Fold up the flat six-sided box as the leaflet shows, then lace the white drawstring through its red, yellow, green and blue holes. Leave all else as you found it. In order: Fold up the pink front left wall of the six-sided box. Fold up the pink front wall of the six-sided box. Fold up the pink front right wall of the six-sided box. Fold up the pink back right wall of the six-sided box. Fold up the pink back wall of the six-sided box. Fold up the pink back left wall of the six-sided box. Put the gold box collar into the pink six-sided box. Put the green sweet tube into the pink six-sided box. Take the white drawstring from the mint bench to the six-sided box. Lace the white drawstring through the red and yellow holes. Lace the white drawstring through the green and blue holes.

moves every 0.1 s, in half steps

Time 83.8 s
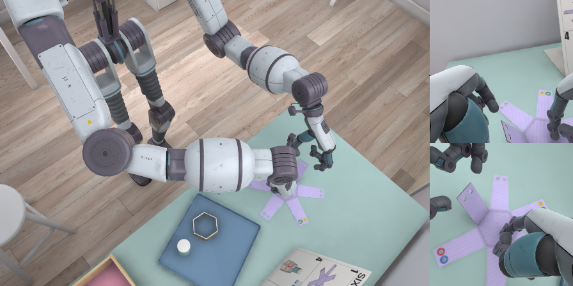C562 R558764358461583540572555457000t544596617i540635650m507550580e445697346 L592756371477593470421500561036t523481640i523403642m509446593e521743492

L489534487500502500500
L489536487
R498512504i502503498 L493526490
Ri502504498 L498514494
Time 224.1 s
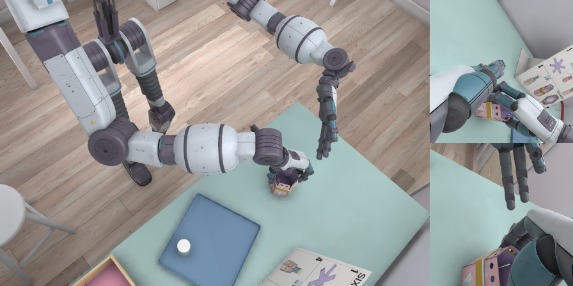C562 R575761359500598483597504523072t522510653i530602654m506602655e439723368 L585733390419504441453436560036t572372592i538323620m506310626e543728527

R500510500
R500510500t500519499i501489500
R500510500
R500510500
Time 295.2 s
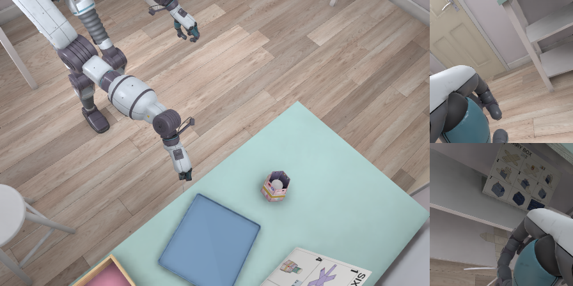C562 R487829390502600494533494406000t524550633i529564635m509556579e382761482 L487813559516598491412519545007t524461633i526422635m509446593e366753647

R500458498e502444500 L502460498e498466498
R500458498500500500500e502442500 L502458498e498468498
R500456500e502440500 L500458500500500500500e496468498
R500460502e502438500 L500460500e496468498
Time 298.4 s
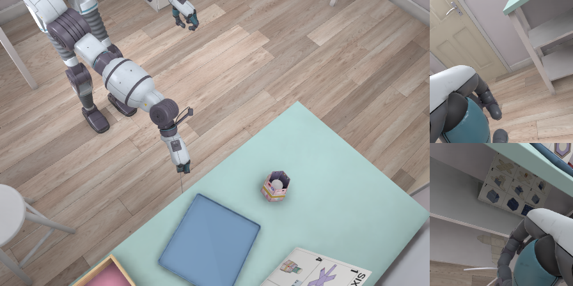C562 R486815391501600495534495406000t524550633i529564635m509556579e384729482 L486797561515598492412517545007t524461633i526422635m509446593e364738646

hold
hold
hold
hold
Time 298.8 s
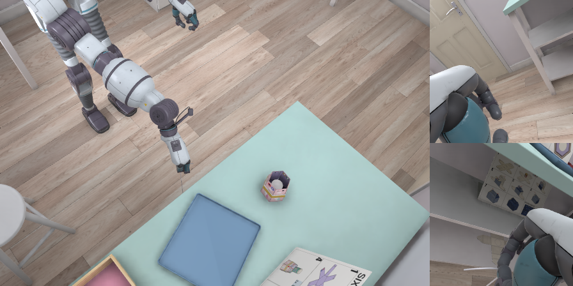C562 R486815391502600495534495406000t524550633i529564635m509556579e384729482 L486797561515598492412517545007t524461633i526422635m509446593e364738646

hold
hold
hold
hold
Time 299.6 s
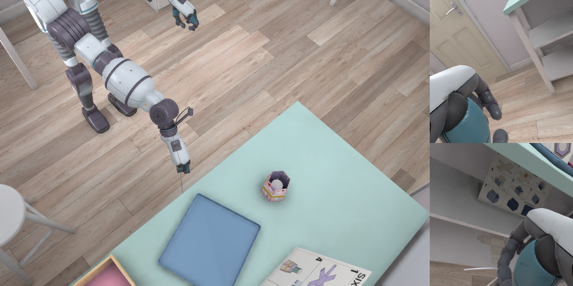C562 R486815391502600495534495406000t524550633i529564635m509556579e384729481 L486797561515598492412517545007t524461633i526422635m509446593e364738646

hold
hold
hold
hold
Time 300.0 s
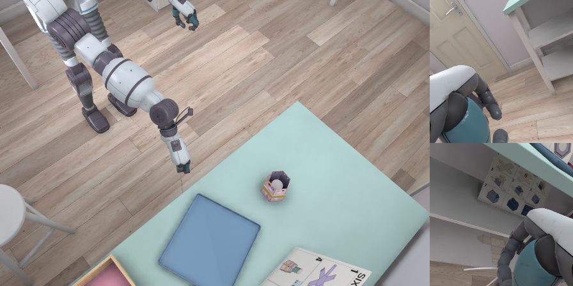C562 R486815391502600495534495406000t524550633i529564635m509556579e384729481 L486797561515598492412517545007t524461633i526422635m509446593e364738646

hold
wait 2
R482472497e470518502 L511478475e533504508
R464442496e438536498 L521456451e569510516
R452420497e415542483 L528438432e601512520
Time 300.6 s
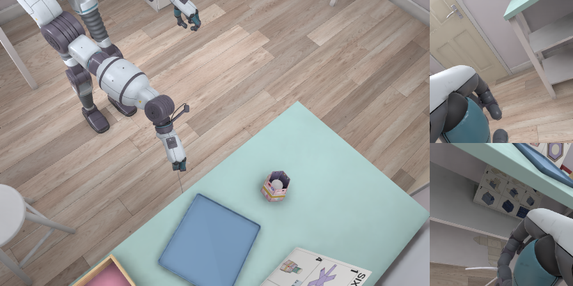C562 R481807391502600494533494406000t524550633i529564635m509556579e378733482 L489791554516598492412518545007t524461633i526422635m509446593e370739648

R448416499e408536463 L528438426e604516504
R446412497e405524446 L531432420e588528469
R446408497e406508430 L533430418
R442410497e407496419 L531430418
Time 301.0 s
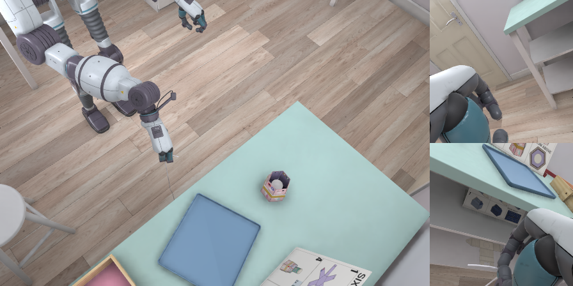C562 R469788390502600494533493406000t524550633i529564635m509556579e357738472 L495776537516598492412518545007t524461633i526422635m509446593e389745643

R444408495e415484415 L531430420
R446406495e432484434 L531430420
R448406495504500502500e449488457 L529430420
R450406495 L525430420
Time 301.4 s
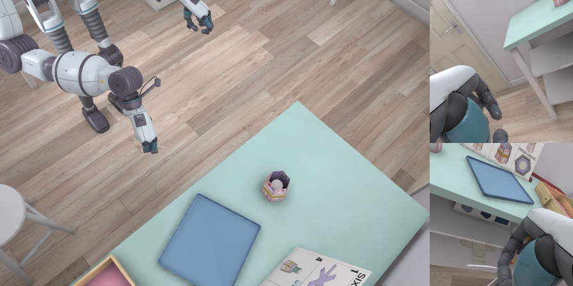C562 R458768389502600494533494406000t524550633i529564635m509556579e342736459 L501761520515598492412517545007t524461633i526422635m509446593e403751625

R451402491 L521426421
R453402487502500500500 L517422423496504506500
R453402485502500498500 L514422425493506512500t500499500i500501500
R455400487500498494500e470484470 L510420427489508517500i500502499m500500499e584492425
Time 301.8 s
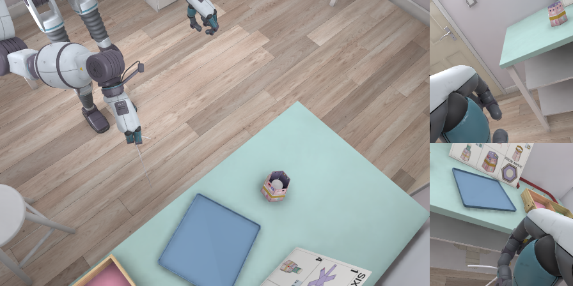C562 R448747387504600494533494406000t524550633i529564635m509556579e335734454 L504745503509599488413514547007t524461633i526422635m509446593e417753606

R457398487498498492500e468484470 L504418430489508519500i500501500m499500500e584486429
R459400482497498490500e472482472 L498416434487510519500m500500501e576482427
R461400480499498488500 L494418434487510519500m500500501e583474443
R461400478499498490500 L495430442489508517500e575474453
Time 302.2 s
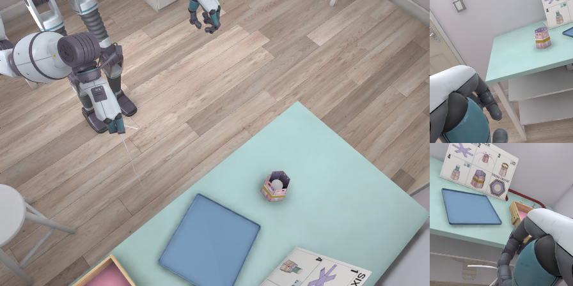C562 R439726383512599492534489407000t524550633i529564635m509556579e329731448 L503727488495598479415507552006t524460633i526423635m508446593e435749591

R465398480497496490500 L497446456491506515500e547480453
R467400480497496490500 L499470476
R467396478497498488500
R467400478499498488500
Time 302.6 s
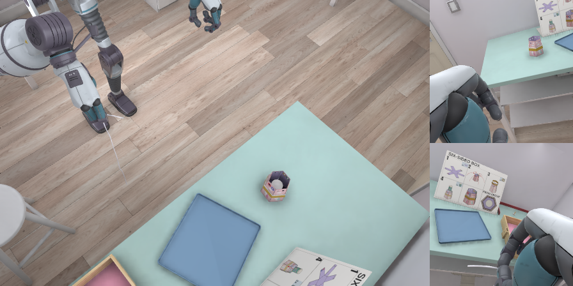C562 R433707379519598491535484408000t524550633i529564635m509556579e326726442 L502722484490597477416504553006t524460633i526423635m508446593e442746585

R469400478499498488500 L500500502
R469398478497498488500
R469400478497496490500
R469400478497496490500
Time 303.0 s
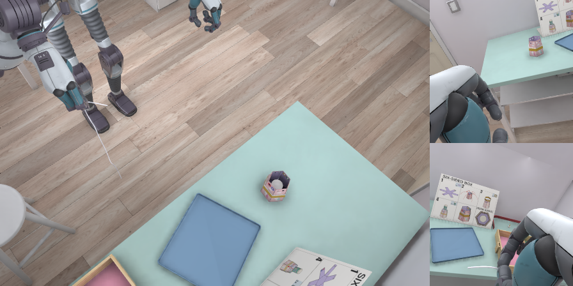C562 R426683374529595489536479409000t524550633i529564635m509556579e326720435 L502722484490597476415504553006t524460633i526423635m508446593e441746585

R469400478497498488500e500460464
R467402478497498488500
R467400478497498488500
R469402478497498488500
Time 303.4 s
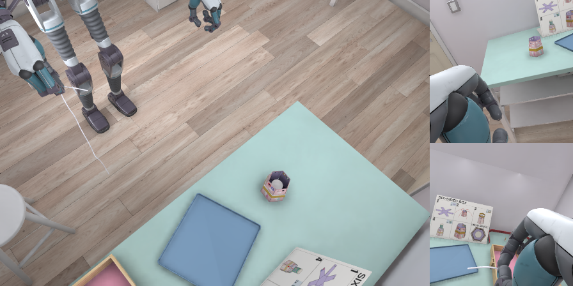C562 R419661369537592488535474410000t524550633i529564635m509556579e327711428 L502722484490597476415504553006t524460633i526423635m508446593e441746585

R471404478497498490500
R473416480498498492500
R477436485498498492500
R488466493
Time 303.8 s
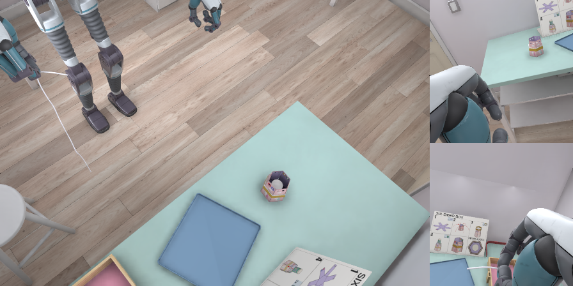C562 R414645365543589487535470411000t524550634i529564635m509556579e328703422 L502722484490597476415504553006t524460633i526423635m508446593e441746585

hold
R502498500
hold
hold
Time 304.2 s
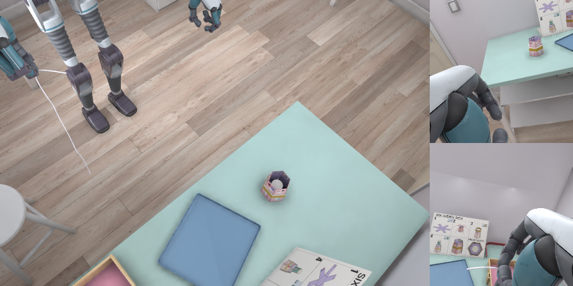C562 R414644365543589487535470411000t524550634i529564635m509556579e329702421 L503722484490597476415504553006t524460633i526423635m508446593e441746585

hold
hold
hold
hold
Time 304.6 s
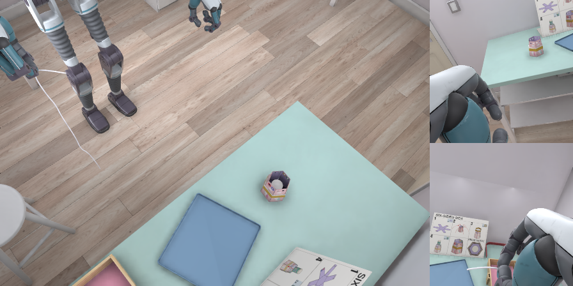C562 R414644365543589487535470411000t524550634i529564635m509556579e328702421 L502722484490597476415504553006t524460633i526423635m508446593e441746585

hold
hold
hold
hold
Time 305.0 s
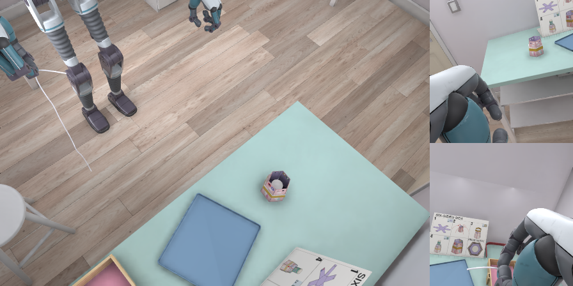C562 R414644365543589487535470411000t524550634i529564635m509556579e329702421 L502722484490597476415504553006t524460633i526423635m508446593e441746585

hold
hold
hold
hold
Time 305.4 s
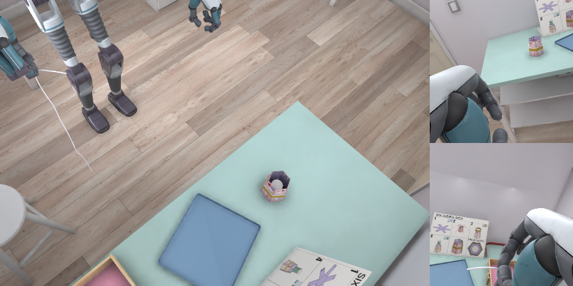C562 R414644365543589487535470411000t524550634i529564635m509556579e328702421 L502722484490597476415504553006t524460633i526423635m508446593e441746585

hold
hold
hold
hold
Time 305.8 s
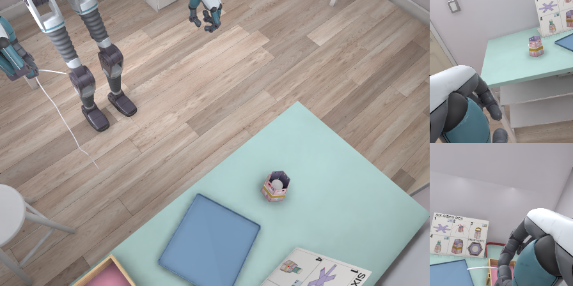C562 R414644365543589487535470411000t524550634i529564635m509556579e328702421 L502722484490597476415504553006t524460633i526423635m508446593e441746585

hold
hold
hold
B503501500
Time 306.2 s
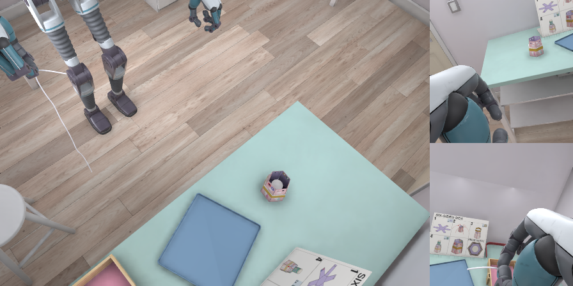C562 R414644365543589487535470411000t524550634i529564635m509556579e329702421 L502722484490597476415504553006t524460633i526423635m508446593e441746585

B509503499
B517506498
B525509496
B533512495
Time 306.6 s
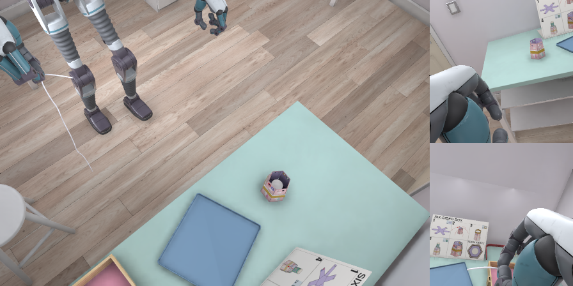C562 R420644361543589486534470411000t524550634i529564635m509556579e334702418 L509722479490597476416505554006t524460633i526423635m508446593e447746581

R508504496 B540515495
B546517494
B551519493
B556520492
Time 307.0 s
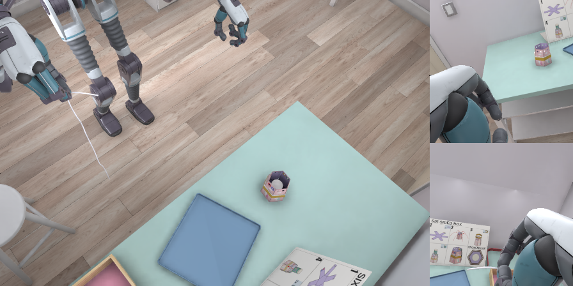C562 R436644350543589486532470410000t524550634i529564635m509556579e349702409 L527722466489597476417504555006t524460633i526423635m508446593e466746571

L502502498 B561522492
B564523492
B566524491
B567524491
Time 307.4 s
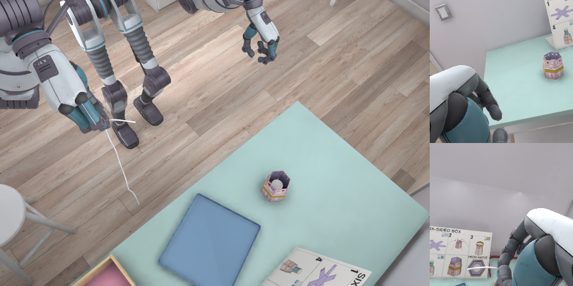C562 R457645334542589485530470409000t524550634i529564635m509556579e371702397 L551722448489597477418504558006t524460633i526423635m508446593e492746555

B567524491
B566524491
B564524491
B562523492
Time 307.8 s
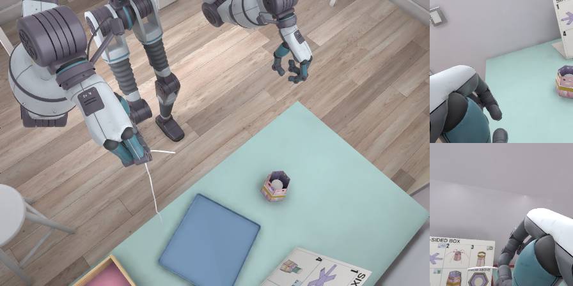C562 R478645318542589483528470409000t524550634i529564635m509556579e394702383 L575722429488597477420504560006t524460633i526423635m508446593e519746537

B558521492
B554519493
B548517493
B542515494
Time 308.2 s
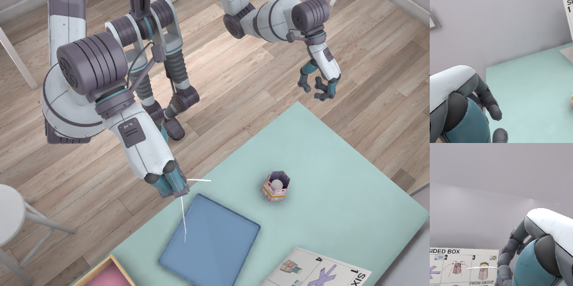C562 R494645305541590483526470408000t524550633i529564635m509556579e412702370 L594722414487597478421504562006t524460633i526423635m508446593e541746522

B535513495
B528511497
B520508497
B512505498
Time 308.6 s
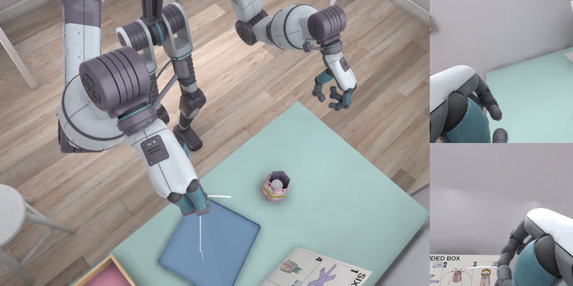C562 R503645298541590482525470408000t524550633i529564635m509556579e422702364 L603722406487597478422504562006t524460633i526423635m508446593e552746514

hold
hold
hold
hold
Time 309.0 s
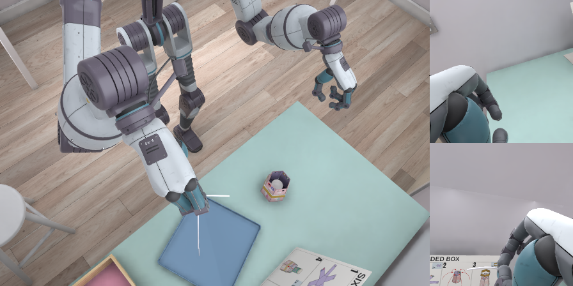C562 R502644298541589482525470408000t524550633i529564635m509556579e423702363 L602722406487597478422504562006t524460633i526423635m508446593e553746513

hold
R504502498
hold
hold
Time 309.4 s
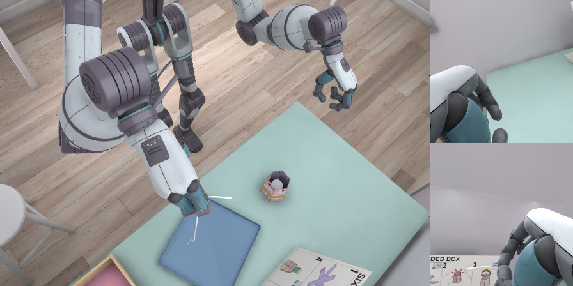C562 R502645298541589482525470408000t524550633i529564635m509556579e423702363 L603722406487597478422504562006t524460633i526423635m508446593e553746513

hold
hold
hold
hold
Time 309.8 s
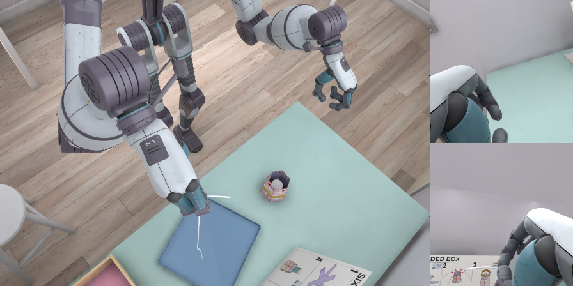C562 R502644298541589482525470408000t524550633i529564635m509556579e423702363 L603722406487597478422504562006t524460633i526423635m508446593e553746513

hold
hold
hold
hold
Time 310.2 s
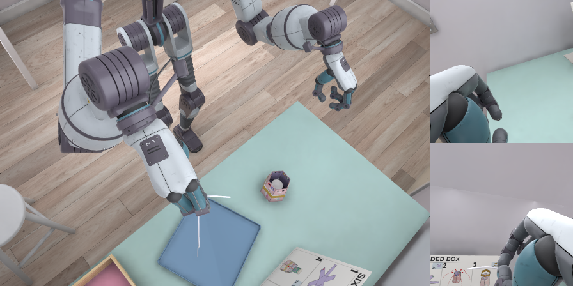C562 R502644298541589482525470408000t524550634i529564635m509556579e423702363 L603722406487597478422504562006t524460633i526423635m508446593e553746513

hold
hold
hold
hold
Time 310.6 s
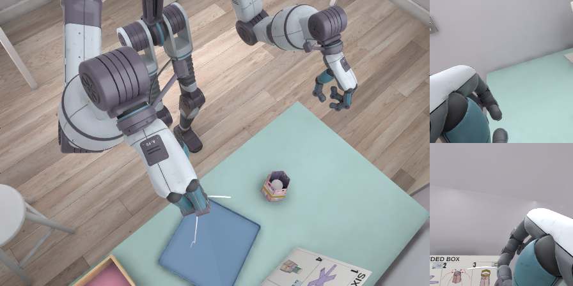C562 R502644298541589482525470408000t524550633i529564635m509556579e423702363 L603722406487597478422504562006t524460633i526423635m508446593e553746513

hold
hold
hold
hold
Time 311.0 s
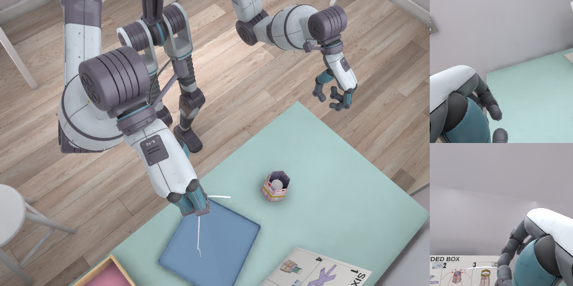C562 R502644298541589482525470408000t524550634i529564635m509556579e423702363 L603722406487597478422504562006t524460633i526423635m508446593e553746513

hold
hold
hold
hold
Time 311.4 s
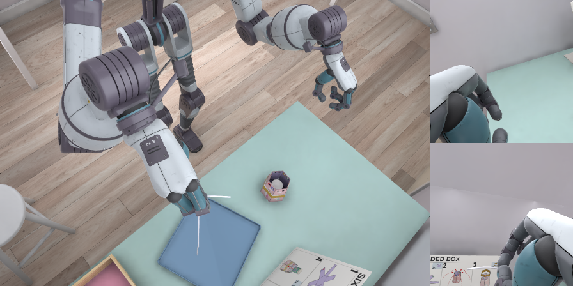C562 R502644298541589482525470408000t524550634i529564635m509556579e423702363 L603722406487597478422504562006t524460633i526423635m508446593e553746513

hold
hold
hold
hold
